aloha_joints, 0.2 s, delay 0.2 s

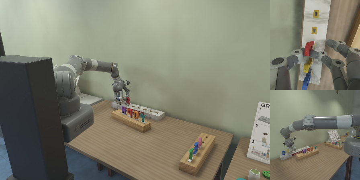R joints -35 86 -64 46 -108 -76 29, 821 97 89, 14 -29 -95, -97 14 -19, 5, tips 0 -34 175, 30 39 178, 0 -5 168, -30 38 178. Torso joints 852. Camera -528 -602 680, 86 39 -32, 41 -91 -2
[-0.605, 1.505, -1.109, 0.809, -1.878, -1.321, 0.513, 0.04, 0.000, -0.034, 0.175, 0.030, 0.039, 0.178, 0.000, -0.005, 0.168, -0.030, 0.038, 0.178, 0.852]

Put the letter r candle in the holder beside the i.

[-0.600, 1.513, -1.108, 0.798, -1.878, -1.323, 0.523, 0.00, 0.000, -0.020, 0.171, 0.030, 0.039, 0.178, 0.000, -0.016, 0.161, -0.030, 0.039, 0.178, 0.852]
